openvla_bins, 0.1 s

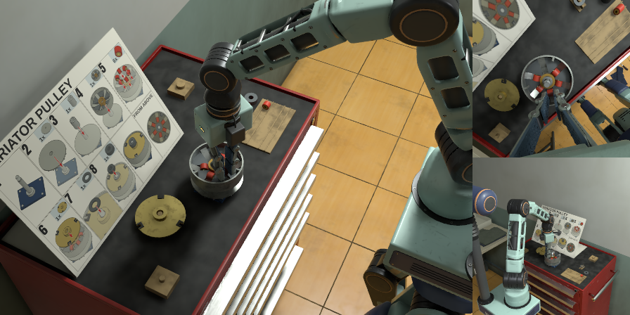R -23 21 1253, 0 62 78, 83 -43 34, 13. Base. Camera 1085, 0 -62 -78

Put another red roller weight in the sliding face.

128 130 130 128 128 128 13 128 128 128
